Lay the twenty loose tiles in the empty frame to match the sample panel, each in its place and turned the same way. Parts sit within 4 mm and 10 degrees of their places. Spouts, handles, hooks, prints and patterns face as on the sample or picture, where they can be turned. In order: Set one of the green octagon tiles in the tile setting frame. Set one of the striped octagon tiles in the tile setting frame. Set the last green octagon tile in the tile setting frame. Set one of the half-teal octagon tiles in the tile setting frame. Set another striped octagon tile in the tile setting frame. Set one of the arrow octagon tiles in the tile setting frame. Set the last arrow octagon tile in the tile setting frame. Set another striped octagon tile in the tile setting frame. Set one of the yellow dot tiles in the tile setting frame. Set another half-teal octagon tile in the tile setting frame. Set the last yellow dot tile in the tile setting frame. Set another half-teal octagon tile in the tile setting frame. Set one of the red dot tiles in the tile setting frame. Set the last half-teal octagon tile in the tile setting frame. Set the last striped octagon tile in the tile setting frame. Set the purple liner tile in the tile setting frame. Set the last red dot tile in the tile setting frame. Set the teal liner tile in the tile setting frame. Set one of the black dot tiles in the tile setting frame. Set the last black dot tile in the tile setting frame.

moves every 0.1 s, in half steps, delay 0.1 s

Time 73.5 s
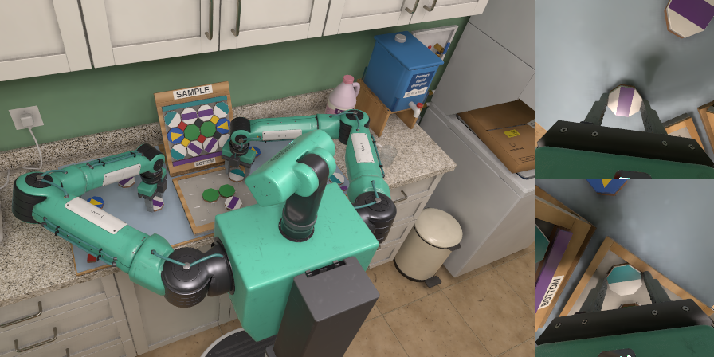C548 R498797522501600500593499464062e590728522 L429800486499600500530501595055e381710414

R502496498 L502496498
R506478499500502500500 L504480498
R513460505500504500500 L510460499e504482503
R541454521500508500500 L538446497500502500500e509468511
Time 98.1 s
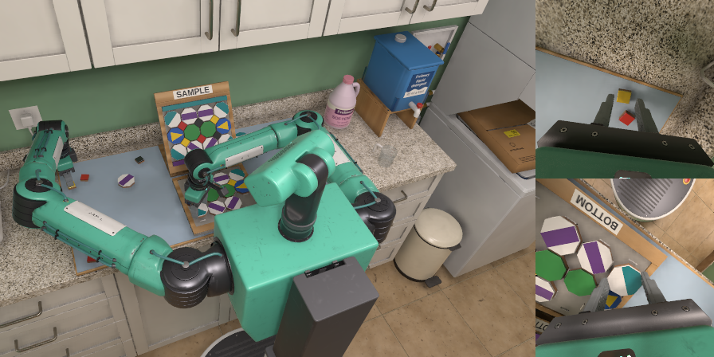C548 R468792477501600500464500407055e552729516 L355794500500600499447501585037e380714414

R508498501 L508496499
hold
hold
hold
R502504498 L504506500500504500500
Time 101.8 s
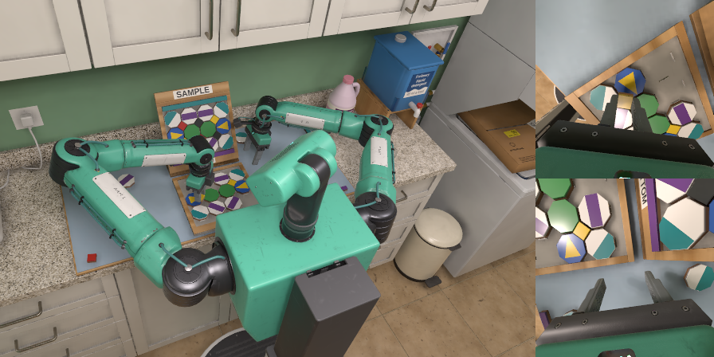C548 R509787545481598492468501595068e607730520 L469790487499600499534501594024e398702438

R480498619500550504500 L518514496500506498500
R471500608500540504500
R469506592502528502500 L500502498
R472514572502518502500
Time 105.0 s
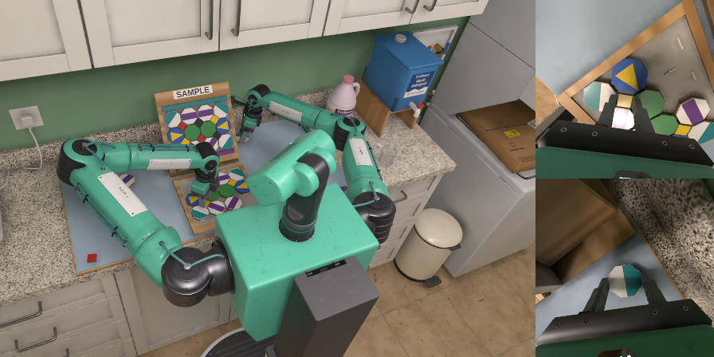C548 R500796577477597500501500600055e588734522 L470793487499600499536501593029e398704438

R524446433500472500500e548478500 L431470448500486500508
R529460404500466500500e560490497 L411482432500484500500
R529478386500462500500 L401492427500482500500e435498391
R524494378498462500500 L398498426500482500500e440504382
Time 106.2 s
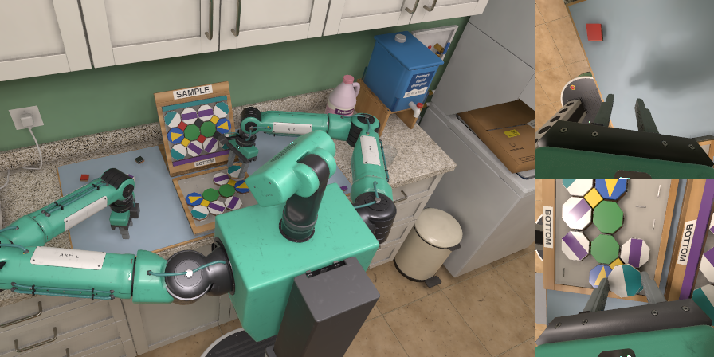C548 R490787514484597483429501571055e589731522 L410788443501600499496501600037e372713357

R392498455500462502500 L418506441498486502500
R397502468500466502500 L436514453498486502500
R411506479500470500500 L456520465500490500500
R428510487500476502500 L474520481500494500500
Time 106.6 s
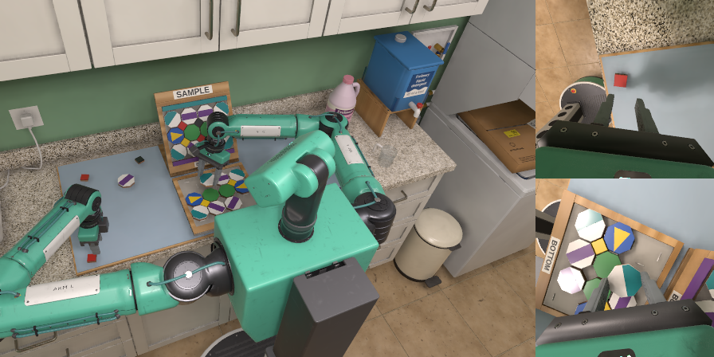C548 R467788505490597479413501549055e564732519 L394790431501600499486501599037e376720341

R446514490500482502500 L489516491500496502500
R469516496500488502500 L500508496
R486514498500492500500
R498508498
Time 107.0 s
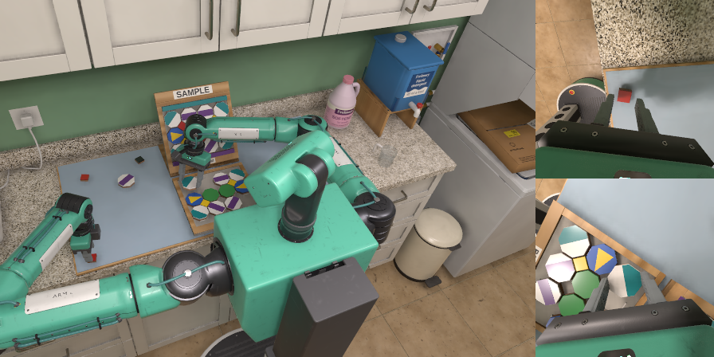C548 R456791504492597478407501537055e554734516 L391794430500600499483501599037e377721340

hold
hold
hold
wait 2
R504496502 L504496502
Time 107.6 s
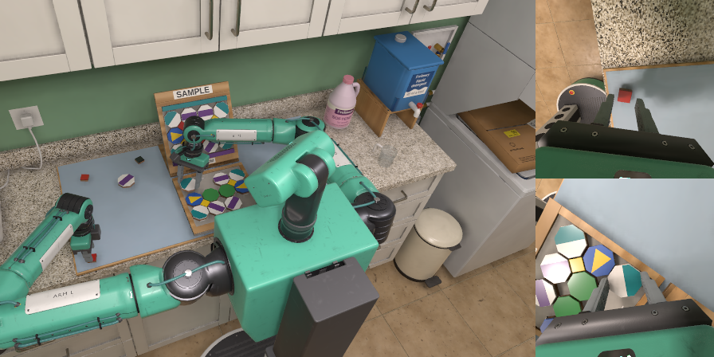C548 R456792504492597478407501536055e554734516 L391794429500600499484501599037e376721339

hold
hold
hold
R504504498 L504508498
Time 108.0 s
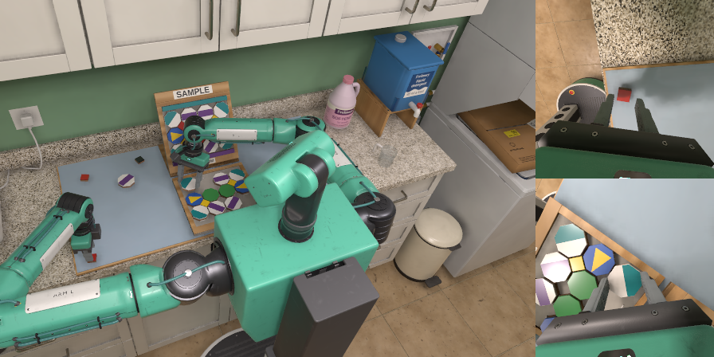C548 R456792504492597478407501536055e554734516 L391794430500600499484501599037e376721340

R504512498 L504516498
R502516500 L502520498
R502514500 L502518500
R502510498 L502514500
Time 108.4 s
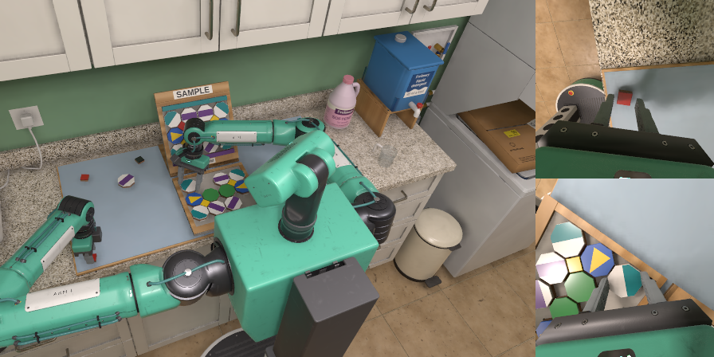C548 R456795504493597478407501536055e554736516 L391798430500600499484501599037e376721341

R502506498500500502510 L502508498500500500478
R502502500500500502507 L502504498
hold
R504498500
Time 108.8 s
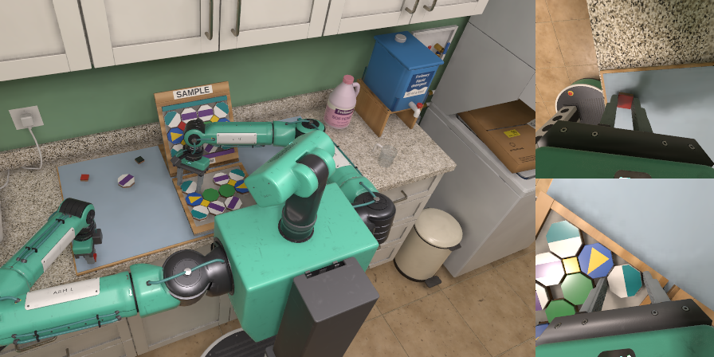C548 R456796504492597478407500536062e554737516 L391799430500600499484501599024e376721341

R504496498 L504496500
R506480499500498500500 L504480500
R512462501 L508462503500502500500
R543456505504496500500 L528448517500508500500
R580462509506492497506 L554446534500512500500
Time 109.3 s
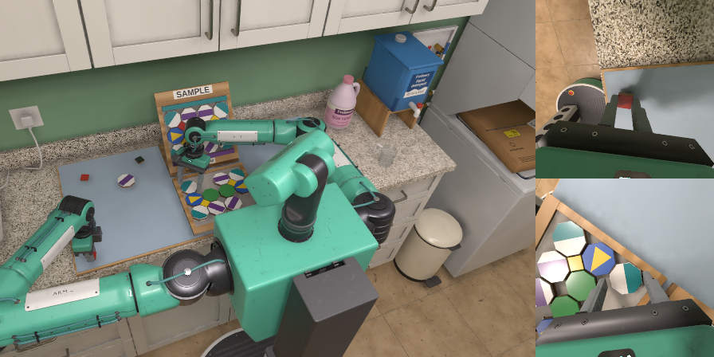C548 R457792504492597478407501536062e555735517 L392796430500600499484501599024e376721341

R606476513508490497500 L578460549498514500500
R619490516508490497500 L594480559498514500500
R621496516508490497500 L600492564500514500500
R620498514508490497500 L598496563502514500500e493464624
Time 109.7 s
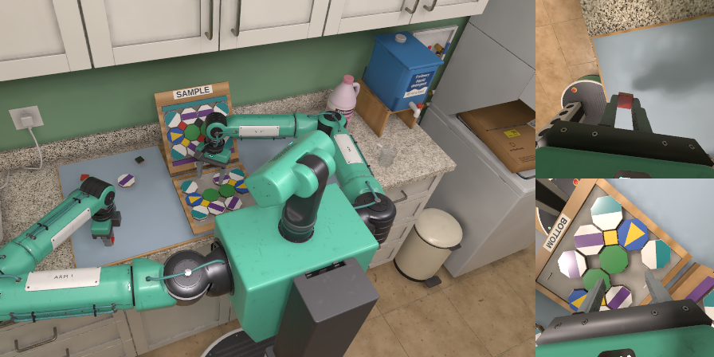C548 R481787507495599483404500529068e580730522 L409787442500600498495502600024e372713363

R622498513508490497500 L598498563502516500500e502464631
R622500513508488497500 L598498563502516500500e512470634
R623500515508488497500 L600498564500514498500e520478635
R623500515508490497500 L600496564500514498500e532482635
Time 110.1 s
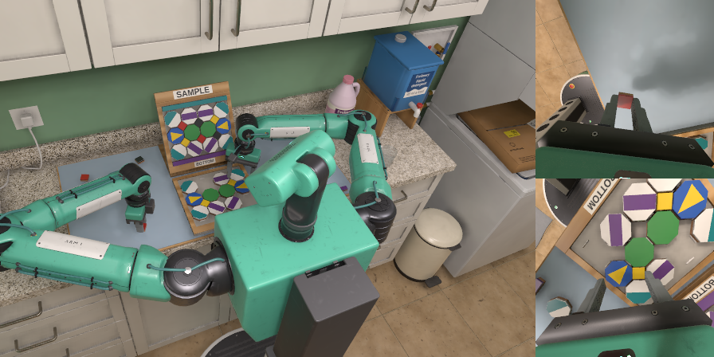C548 R507787510498599489402500521068e604728520 L430788456499600499507501600024e374706392

R621498516508490497500 L598498563502516500500e540486628
R616500512508490497500 L598498563502516500500e547490621
R606502511508490499500 L598498563500516500500e555492618
R594510511508492499500 L596498563500514500500e562500613
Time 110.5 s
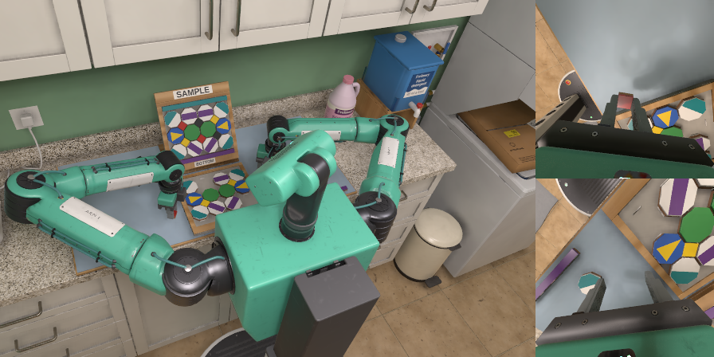C548 R530787513499600494401500514068e623726515 L449787469499600499517501599024e381704413

R574516509506494497500 L596498563502514500500e565504603
R553520504504496498500 L592500561502514500500e570504594
R530520500502496500500 L583504554502514498500e568504580
R512516501502498500500 L572504546502512498500e560510565
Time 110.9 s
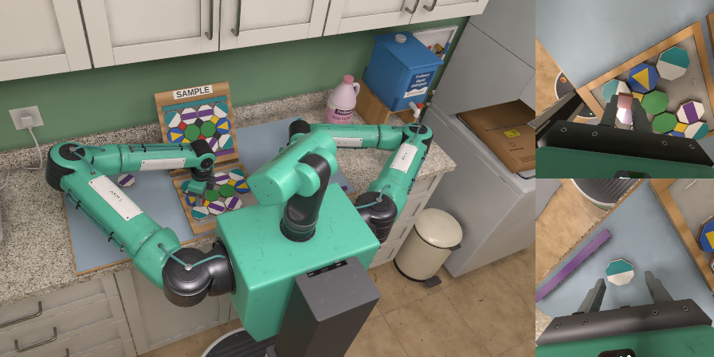C548 R547791515500600499400500509068e640727506 L472788485499600499529501596024e400704440

R504508498 L557510535500510500500
L541516525500508500500
L524516515
R498498498 L511512507502502500500
